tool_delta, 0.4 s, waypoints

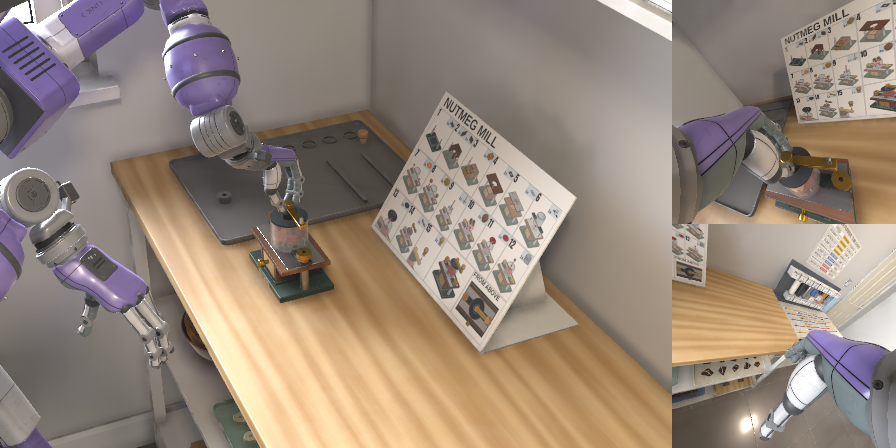R -275 856 1075, 0 100 0, 94 0 -35, 96, tips 15 -12 123, 21 106 124, 4 106 125, -13 107 122. L -90 969 1596, 16 99 -1, -54 9 -84, 12, tips 15 -33 124, 23 -62 125, 6 -59 125, -10 -43 56. Base. Camera 1120, 0 54 84, 100 0 0

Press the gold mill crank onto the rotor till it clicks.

R500500500 L500500500500500500507t500504500i500495500m500496500r500500500 B500500500
